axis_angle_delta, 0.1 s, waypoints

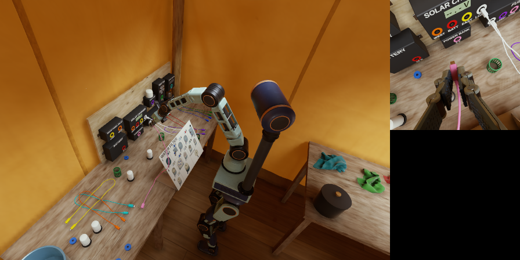R 650 -64 285, 53 -14 -84, -24 -97 1, 12. Base. Camera -7 881 1271, 25 -70 -67, -91 -41 9

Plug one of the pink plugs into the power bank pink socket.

position: 2.5 -2.4 -8.2; rotation: 0.02 -0.05 1.00 7.3; gripper: 0.0
base: 0.0 0.0 0.0
